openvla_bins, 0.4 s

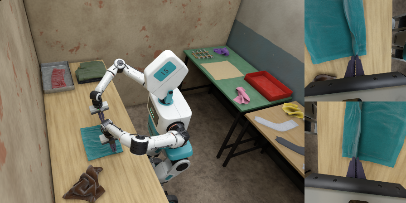R -371 145 1720, 4 71 71, -92 30 -24, 3. L -257 322 1542, 5 70 71, 92 -31 24, 4. Base. Camera 2134, 11 -75 -66

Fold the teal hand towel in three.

109 145 134 133 138 117 0 112 143 133 132 136 119 0 128 128 128
